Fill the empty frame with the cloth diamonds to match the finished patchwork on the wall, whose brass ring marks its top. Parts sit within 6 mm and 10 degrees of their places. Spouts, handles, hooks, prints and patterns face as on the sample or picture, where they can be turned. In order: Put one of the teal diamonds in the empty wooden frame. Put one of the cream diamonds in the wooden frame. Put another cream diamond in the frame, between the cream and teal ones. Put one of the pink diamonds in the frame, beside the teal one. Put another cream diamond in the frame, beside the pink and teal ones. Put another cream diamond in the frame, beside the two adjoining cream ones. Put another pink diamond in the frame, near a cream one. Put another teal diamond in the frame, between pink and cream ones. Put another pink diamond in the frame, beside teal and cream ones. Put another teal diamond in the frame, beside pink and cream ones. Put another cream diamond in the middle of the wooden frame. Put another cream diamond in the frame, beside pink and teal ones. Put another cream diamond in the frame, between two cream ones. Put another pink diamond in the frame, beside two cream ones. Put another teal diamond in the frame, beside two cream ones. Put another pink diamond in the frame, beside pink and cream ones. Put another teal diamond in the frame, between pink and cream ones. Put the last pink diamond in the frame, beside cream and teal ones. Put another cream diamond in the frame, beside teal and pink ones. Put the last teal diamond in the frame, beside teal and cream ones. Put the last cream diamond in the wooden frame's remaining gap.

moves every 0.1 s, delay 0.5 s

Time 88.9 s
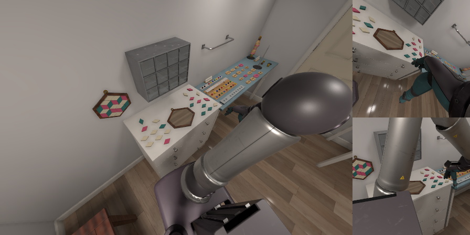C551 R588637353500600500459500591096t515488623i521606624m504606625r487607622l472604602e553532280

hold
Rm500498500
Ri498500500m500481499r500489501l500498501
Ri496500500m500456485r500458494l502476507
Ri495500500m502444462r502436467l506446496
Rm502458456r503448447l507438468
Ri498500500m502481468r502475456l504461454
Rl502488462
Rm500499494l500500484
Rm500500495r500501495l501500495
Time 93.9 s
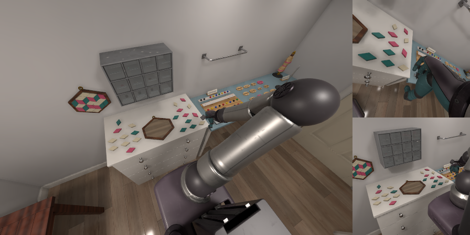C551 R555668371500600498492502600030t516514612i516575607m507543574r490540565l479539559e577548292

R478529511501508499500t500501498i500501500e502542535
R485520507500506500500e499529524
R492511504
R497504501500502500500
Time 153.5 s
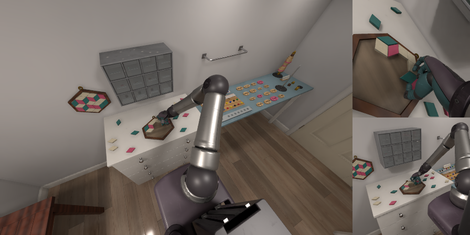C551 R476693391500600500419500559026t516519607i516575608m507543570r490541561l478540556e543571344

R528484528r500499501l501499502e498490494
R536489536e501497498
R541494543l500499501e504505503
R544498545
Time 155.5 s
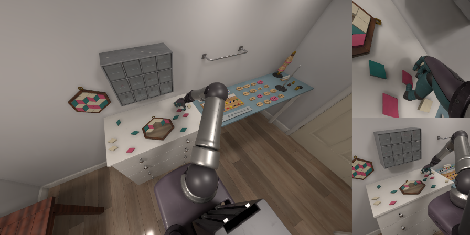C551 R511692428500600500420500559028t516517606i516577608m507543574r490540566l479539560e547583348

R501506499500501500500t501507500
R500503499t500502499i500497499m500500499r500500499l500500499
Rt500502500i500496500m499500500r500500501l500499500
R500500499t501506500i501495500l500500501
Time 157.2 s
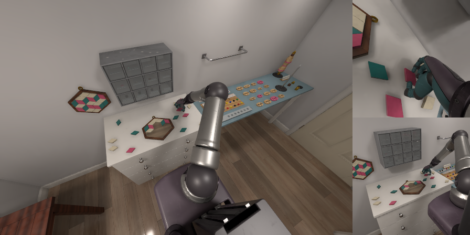C551 R510692426500600500426500567017t517524607i518568608m506544570r491540562l479540556e546578346

R462494461500523499500
R462497461500522500500e457482488
R462498462500522500500e458487489
R462500461500522500500e457491490
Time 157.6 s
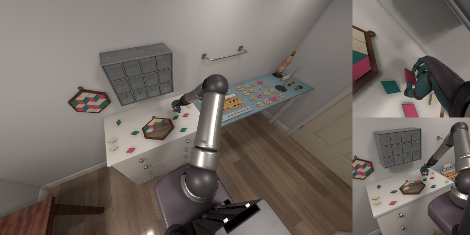C551 R499687416500600500445500583017t517524607i518568608m506544566r490541560l479541554e538566341

R462502462500522499500e455494490
R466506465500522499500e458500493
R471509469500520499500
R479510477500516500500
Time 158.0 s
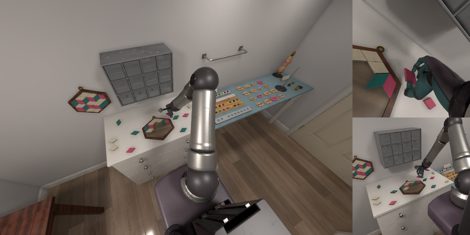C551 R486685403500600500470500595017t517524607i518568608m506543566r490541560l479541553e524559337

R486508484500512500500
R493505492
hold
R500500499500501500500
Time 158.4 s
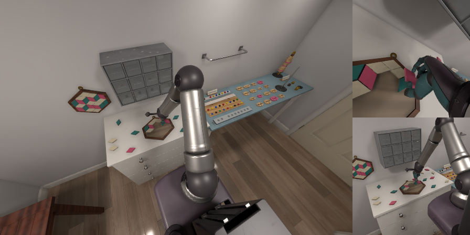C551 R473686391500600500496500600017t517524607i518568608m506543566r490541560l479541553e510558335

hold
hold
R501503500
R502506500500501500500
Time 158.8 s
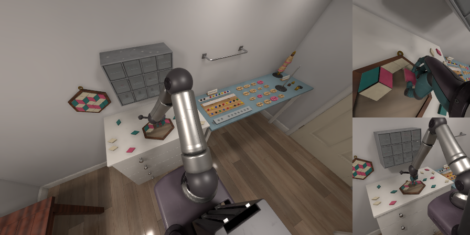C551 R468688385500600500510500599017t517524607i518568608m506543566r490541560l479541553e505560335

R502509502
R502508504
R502506504
R502504503t500502499r500501499
R501502501t500501500i500499500r500501500
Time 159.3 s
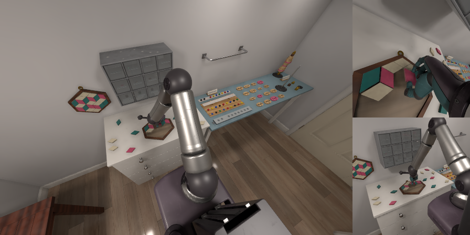C551 R468689385500600500511500599017t517524607i518568608m506543566r490541560l479541553e505561336

R501501500t500499500i500501500r500500501
Rt500496500i500503500r500499500
Rt499494501i499506500
Rt499496500i499506500m500500504r500500502l500499502
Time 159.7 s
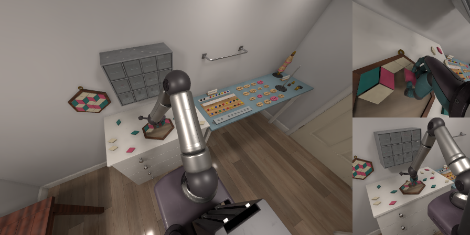C551 R469692387500600500512500599017t517524607i518568608m506543566r490541560l479541553e504563337

Rm500500506r500499503l500500503
Rt500500499i499503500m500500506r500498503l500500503
Rm500500504r500499503l500500503
hold
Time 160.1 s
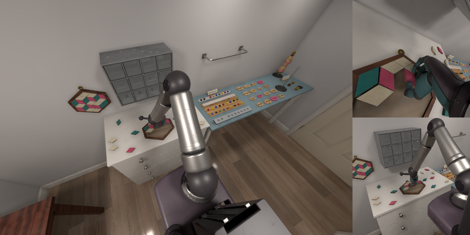C551 R469693387500600500512500599020t517522607i518570608m506543566r490541560l479541553e504563337

R501500500
Ri500501499m500500501r500501501l500500501
Ri500500499r500501501
Rr500501501l500499501
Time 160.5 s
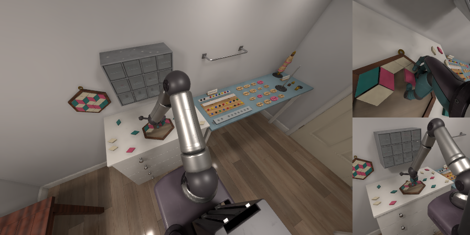C551 R469693387500600500512500599025t516519607i516575608m506543572r490539563l478541556e504563337

Ri500499500r500500501
Ri500499501r500500501
Rl501500501
R502496499t500498500i500501500
R503490500500499501500i500502500
R508483503500498501500
R516480508500495500500
R529483515500493500500
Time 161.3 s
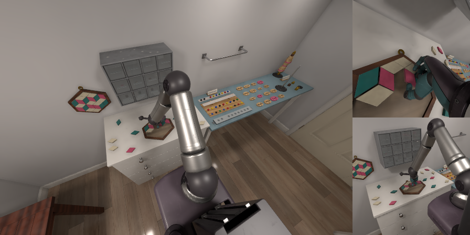C551 R469693387500600500512500599025t516519606i516575607m506543574r490540566l478539559e504563337

R540490522500492500500
R550498527500491500500
R555505530500491500500e541506512
R554510529500490500500e546512515
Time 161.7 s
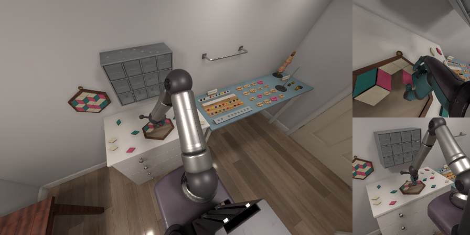C551 R471688388500600500509500600028t516517606i516577607m506543574r490540566l479539560e507560335

R550512526500491500500e546516515
R540512521500492500500e539516511
R528509515500494500500e530513508
R517506509500496501500e519510505
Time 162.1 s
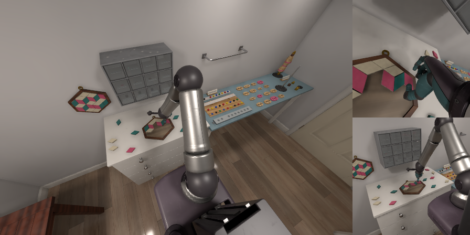C551 R486687397500600500499500600028t516517606i516577607m506543574r490540566l479539560e517558336

hold
R503501500
hold
hold
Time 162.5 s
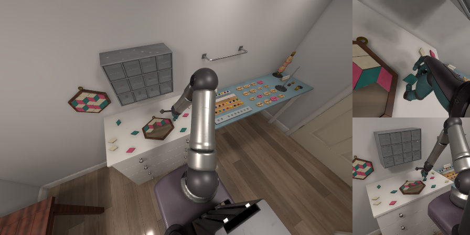C551 R501691405500600499489501599028t516517606i516577607m506543574r490540566l479539560e531563340

hold
hold
hold
R499499499
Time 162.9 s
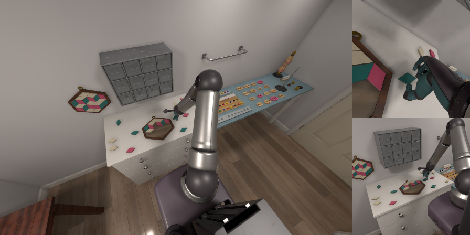C551 R503692406500600499487501599028t516517606i516577607m506543574r490540566l479539560e534564341

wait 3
R501504500501501499500
R502509500501502499500t500502500i500498500
R501512499m500500499l500500499
R501510499500501500500t500503500i500496500m500501500l500499500
R501506499t501509500i501494500
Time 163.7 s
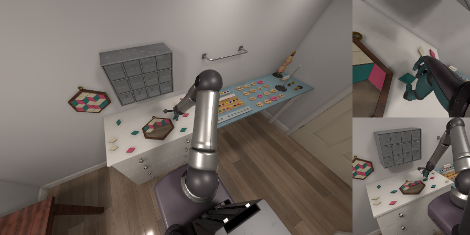C551 R502692406500600499487501599028t516517606i516577607m506543574r490540566l479539560e534564341

R501503499t500502499i500498499m500500499r500500499l500500499
Rt500502500i500496500m500500501r500501500l500501500
Rt501505500i501496500l500501500
Ri500496501m500500501r500500501l500500501
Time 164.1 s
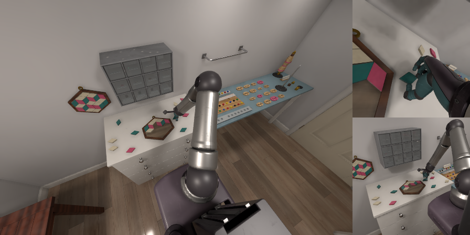C551 R503695406500600500489500599025t516519606i516574607m506543574r490540566l479539559e534567343

Rt500501500
Rt500499499i500498499m500500499r500500499l500500499
R500499500t500500498i501497498m500500497r500500497l500500497
R500493499500499500500t500502499i501496499
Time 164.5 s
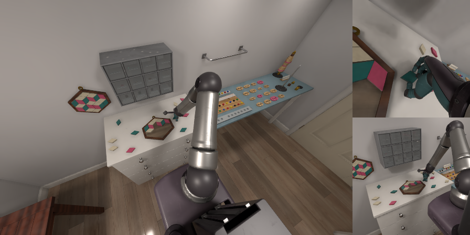C551 R503696406500600500489500599018t517524606i517569607m506544574r490541566l479540559e535568343

R498486498500497500500t500503499m500500497r500500497l501500497
R492481494500492500500m500500497r500500497
R484480489500487500500m500500497l501501498
R474482484500482500500m500500497r500501497l500501498
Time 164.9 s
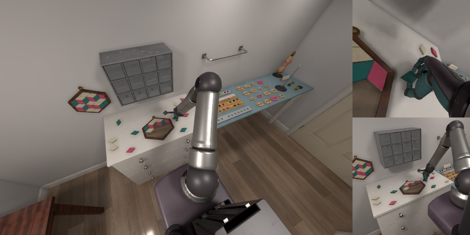C551 R503696406500600500489500599018t517524606i517568607m506544573r490540565l478540559e535568343

R467484480500480500500
R460486477500479500500i500496498m500500498
R458489475500479501500
R456492474500478501500
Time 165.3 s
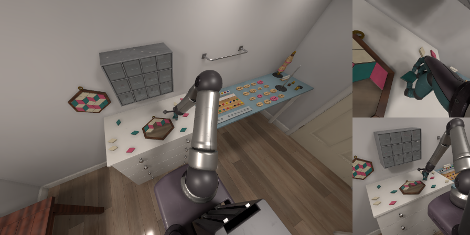C551 R500691405501600500481500598017t517524606i517569608m506544569r490540561l479540556e534564340

R456495474500478501500
R456497474500478500500
R457500474500478500500
R460505476500479500500
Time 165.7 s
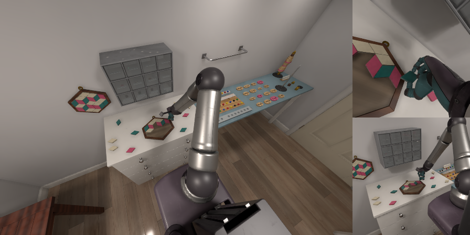C551 R487686398501600500457500590017t517524606i517569608m506544567r491541560l479541554e533560338

R466509479500480500500
R475510484499484501500
R484508489499488501500
R492504495
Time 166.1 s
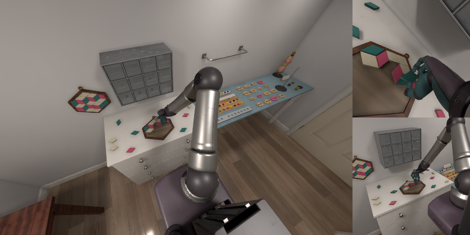C551 R472685389501600500435500576017t517524606i517569608m506544567r491541560l479541554e531560338

hold
R500500499
hold
hold
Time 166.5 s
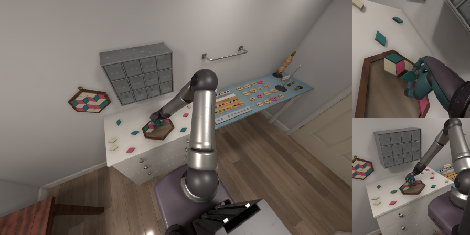C551 R462688383500600500421501561017t517524606i517569608m506544567r491541560l479541554e530565342

hold
R501503499501499500500
R501506500
R500508502
R498508503500499500500
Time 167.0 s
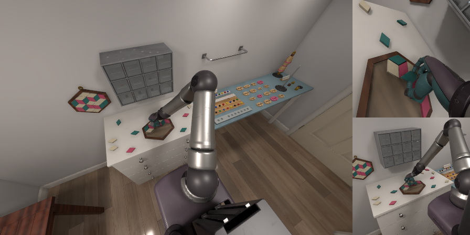C551 R461689382500600499419500559017t517524606i517569608m506544567r491541560l479541554e530566342

R498506503
R499504502t500501500i501497499
R500502501i500499500
R501501499t500499500i500501500
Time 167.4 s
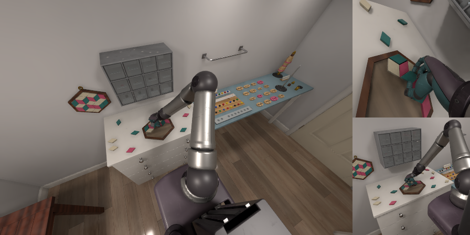C551 R461691383500600500419500558017t517524606i517569608m506544567r491541560l479541554e531568343

R501501499t499496500i499504500
Rt499494500i499506500
Rt499496500m500500502r500500502l500500501
Rt500498500
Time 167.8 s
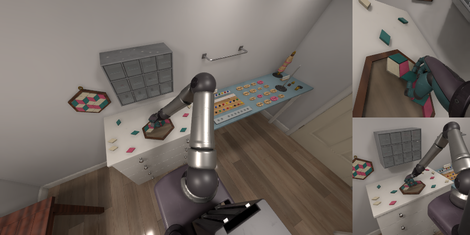C551 R460692384500600500418500558017t517524607i517569608m506544567r491541560l479541554e530569345

Ri499503500
R500498499t500498500i499504500m500500502r500500502l500500501
R499493499i499504500m500500503l500499503
R497486498m500500504r500500502l501498503
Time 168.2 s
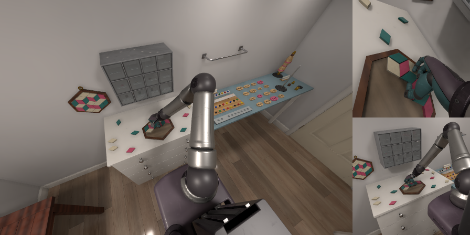C551 R460693384500600500418500558024t516519607i517573607m506544567r491541560l479541554e530570345

R489481494500501500500i500500501m500500504r499500502l501499503
R479480489500502500500i500499500r499500502l500500502
R465484483
R455489479500502500500r500500502l500500501
R448494476500502500500r500499501
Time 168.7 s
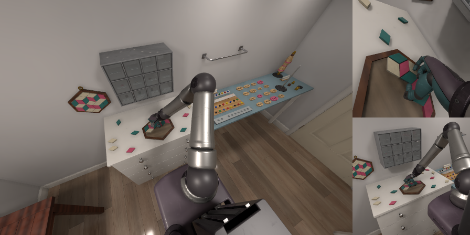C551 R460692384500600500418500558028t516517607i516577607m506544571r491541563l478540557e530568344

R444496474500502500500e442494483
R443498473500502500500e440496480
R443499473500502500500e438498475
R443499473501502500500e437499469
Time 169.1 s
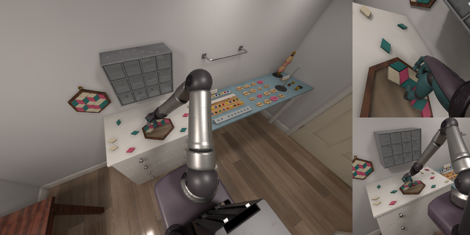C551 R452686380500600500419500559028t516517607i516577608m506544574r490541565l478539559e518562339

R442499473501502500500e436501462
R442499473501502500500
R443500473500502500500
R443505473500502500500
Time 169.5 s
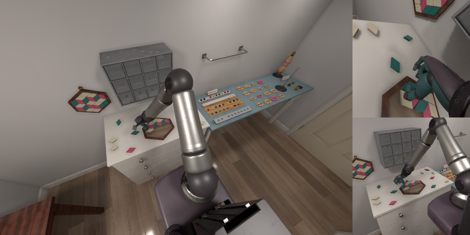C551 R433685371500600499421501561028t516517607i516577608m506544574r490540566l479539560e498560333

R444511473500502500500
R448514475501502500500
R455513478501502500500
R467510484
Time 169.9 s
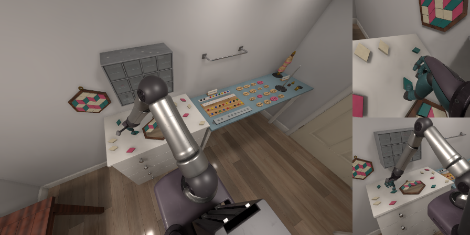C551 R412685362501600500422501563028t516517607i516577608m506544574r490540566l479539560e476561318

R478507489
R489504494
hold
hold
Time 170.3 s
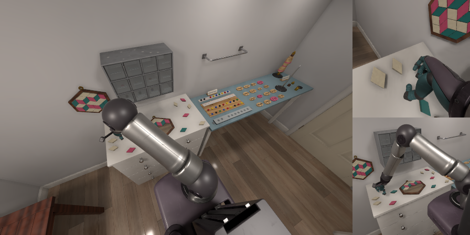C551 R393689354501600499424501565028t516517607i516577608m506544574r490540566l479539560e455571296

hold
hold
hold
R503499500
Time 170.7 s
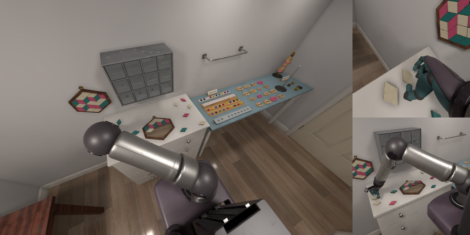C551 R385692350501600500425501566028t516517607i516577608m506544574r490540566l479539560e449577289

hold
hold
R502498500
hold
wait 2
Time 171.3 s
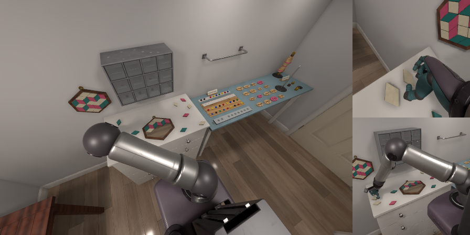C551 R385692350501600500425501566028t516517607i516577608m506544574r490540566l479539560e450576289

R501505501500501501500
R500510502t500502500i500497500
R500512502t500503499i500498499l500500499
R500509501t501504500i501496500l501500500
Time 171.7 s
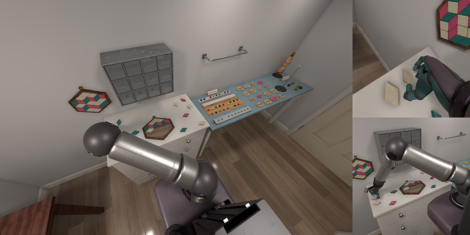C551 R386692350501600500425501566028t516517607i516577608m506544574r490540566l479539560e450576289

R501506500t501508500i500494500
Rt500501500i500498500m500500499r500500499l500500499
Rt500501500i500496500m500500501r500500501l499500500
Rt501506500i501495500l500500501
Rt501504500i501495500m500500501r500500501l501500501
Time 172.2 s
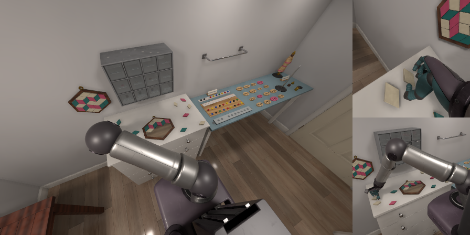C551 R385695351500600500425500567025t516519606i516575607m506544574r490540566l478539559e449578292

Rt500501500i500498500l501500500
Rt500500499i500498499m500500499r500500499
Rt500501499i500497499m500500497r500500497l500500497
R503493500t500503499i500496499e499499492
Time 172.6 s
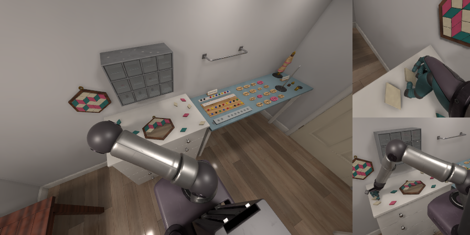C551 R385696351500600500425500567019t516523606i517570607m506544574r490540566l478539559e449579292

R505486500m500500497r500500497e501493492
R514480503500499500500i501496499m500500497r500500497l501500497
R525480507m500500497
R540482513499499500500m500500497r500501497
R552485516499498500500m500500497l500501499
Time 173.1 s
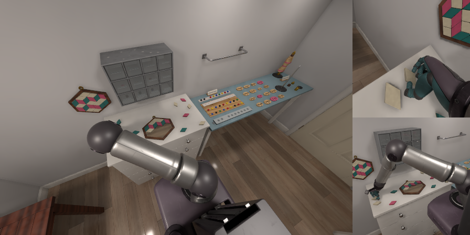C551 R385696351500600500425500567017t517524607i517568608m506544573r490540565l479539558e449579292

R560486518500498500500
R563487519500498500500
R564490519500498500500r500501499l500501499
R565494520500497500500
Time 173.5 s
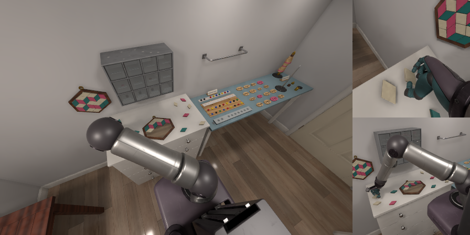C551 R390690353500600500425500566017t517524607i517568608m506544569r490540561l479539555e456570298

R565497520
R566498521500498501500
R566499520499498501500
R566499521
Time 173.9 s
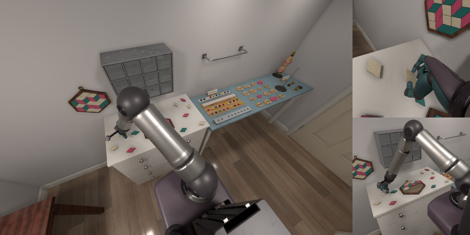C551 R410686359500600500424500565017t517524607i518568608m506544567r490541560l479540554e479560320

R566500521500498500500
R565501520500498500500
R559505518500498500500
R551509515
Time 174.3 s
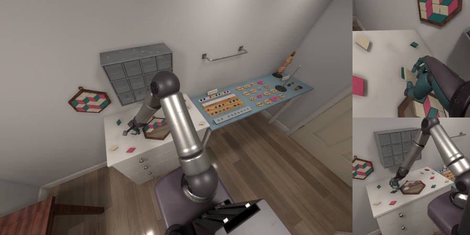C551 R433685366500600500422500562017t517524607i518568608m506544567r490541559l478541553e504559334

R538510511500499500500
R526509507500499500500
R514505504
hold
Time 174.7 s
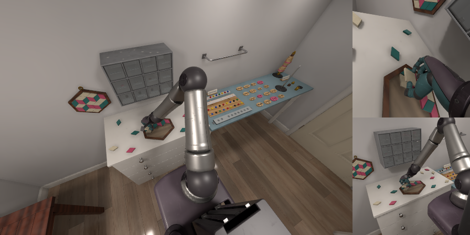C551 R455685373500600500420500560017t517524607i518568608m506544567r490541559l478541553e527561339

hold
hold
hold
hold
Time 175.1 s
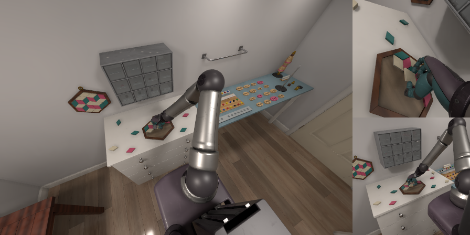C551 R467689377500600500419500559017t517524607i518568608m506544567r490541559l478541553e538565341

R500499499
R499499499
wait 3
R501503499
R501506499
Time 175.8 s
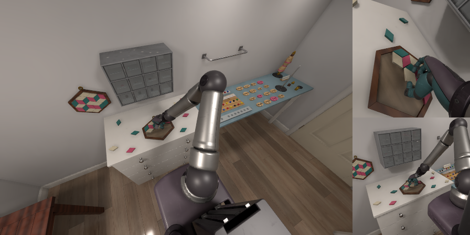C551 R468689378500600500419500559017t517524607i518568608m506544567r490541559l478541553e538565341

R500509501
R498508503
R498506503
R499504501i500497499
R500503500t500501500i500499500
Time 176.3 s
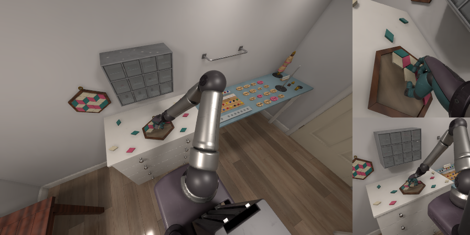C551 R468689378500600500419500559017t517524607i518568608m506544567r490541559l478541553e538566341

Rt500499500i500501500
Rt500496500i500503500
Rt499494500i499506500
Rt499496500i499506500m500500503r500500502l500500502
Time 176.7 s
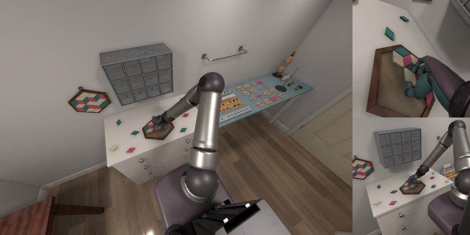C551 R467692378500600500419500559017t517524607i518568608m506544567r490541559l478541553e537568343

Ri499506500m500500505l500500503
Rm500500506l500498505
Rt500498499i499505499r500500502l501498503
R501493499m500500503r500500502l501499503
